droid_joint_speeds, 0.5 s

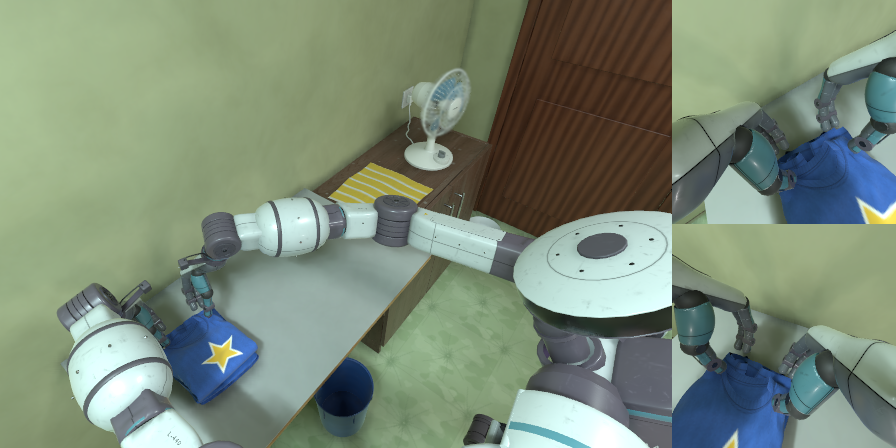R joints 116 5 -72 63 64 -80 71, 904 195 90, -25 33 -91, 94 -13 -31, 38, tips 21 29 153, 30 87 155, 6 87 154. L joints 127 39 -93 55 108 -71 2, 936 306 82, -37 -18 -91, -90 31 31, 39, tips 21 -28 153, 30 -87 154, 5 -88 155. Torso joints 325. Camera 267 518 970, 40 -61 -69, -84 -54 0

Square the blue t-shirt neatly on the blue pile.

[0.03, 0.08, -0.09, 0.24, -0.17, 0.05, 0.16, 0.68, 0.000, 0.000, 0.000, 0.000, 0.000, 0.000, 0.000, 0.000, 0.000, 0.00, 0.18, 0.04, 0.29, -0.07, 0.23, 0.07, 0.67, 0.000, 0.000, 0.000, 0.000, 0.000, 0.000, 0.000, 0.000, 0.000, 0.004]
